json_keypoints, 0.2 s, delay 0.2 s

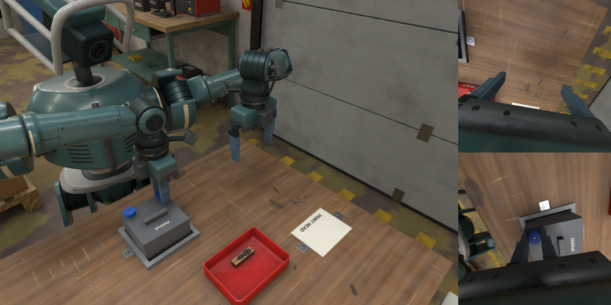R 299 77 78, 0 1 -100, 98 19 0, 23. L 304 322 135, 0 1 -100, -25 97 1, 110. Base. Camera 843 -44 586, -71 39 -59, 49 87 0
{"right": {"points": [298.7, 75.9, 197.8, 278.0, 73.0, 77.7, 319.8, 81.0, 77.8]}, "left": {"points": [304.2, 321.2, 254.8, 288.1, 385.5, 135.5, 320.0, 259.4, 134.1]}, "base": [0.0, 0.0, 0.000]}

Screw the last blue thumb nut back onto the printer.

{"right": {"points": [299.2, 76.6, 196.6, 286.1, 90.2, 76.7, 312.6, 63.6, 76.6]}, "left": {"points": [304.6, 321.3, 254.7, 288.5, 385.5, 135.4, 320.5, 259.5, 134.0]}}
